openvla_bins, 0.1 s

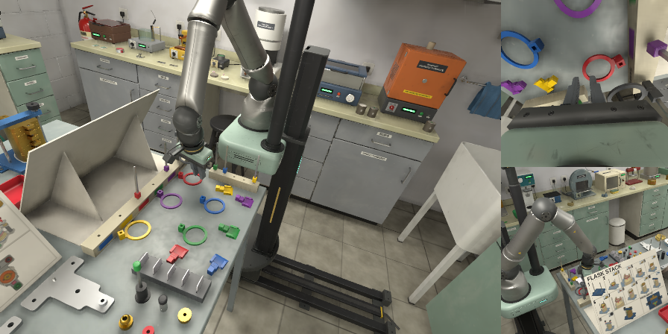R -169 23 870, 0 67 75, -83 -42 37, 18. Base. Camera 591, 14 -80 -58

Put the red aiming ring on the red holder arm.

127 130 130 128 129 127 42 128 128 128
